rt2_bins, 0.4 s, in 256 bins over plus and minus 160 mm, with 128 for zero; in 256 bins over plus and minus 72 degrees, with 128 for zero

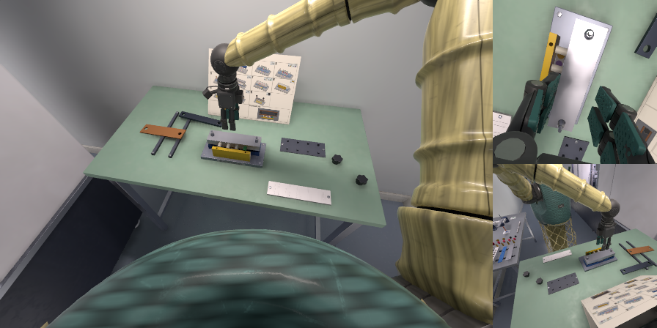R 715 23 171, 0 0 -100, 97 -24 0, 50. Base. Head -3 54. Camera 123 -5 695, 59 -3 -81, -5 -100 0

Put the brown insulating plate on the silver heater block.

0 127 126 118 128 128 128 142 128 128 128 128 128
